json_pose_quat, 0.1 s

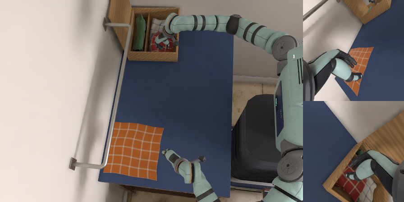R 599 -374 125, -21 -4 -98, 98 0 -21, 17, tips 13 24 105, 18 54 106, 4 54 105. L 509 189 122, 11 -8 -99, -81 57 -14, 28, tips 13 -19 105, 18 -59 105, 3 -60 105. Base. Camera 453 426 1364, 13 -37 -92, -99 -12 -9
{"right": {"position": [0.599, -0.374, 0.125], "rotation": [0.062, -0.700, -0.706, 0.088], "gripper": 0.017, "thumb": [0.013, 0.024, 0.105], "index": [0.018, 0.054, 0.106], "middle": [0.004, 0.054, 0.105]}, "left": {"position": [0.509, 0.189, 0.122], "rotation": [0.032, -0.460, 0.885, -0.061], "gripper": 0.028, "thumb": [0.013, -0.019, 0.105], "index": [0.018, -0.059, 0.105], "middle": [0.003, -0.060, 0.105]}, "base": [0.000, 0.000, 0.000]}

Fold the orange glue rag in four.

{"right": {"index": [0.018, 0.054, 0.105]}, "left": {"index": [0.018, -0.060, 0.105]}, "base": [0.000, 0.009, 0.000]}
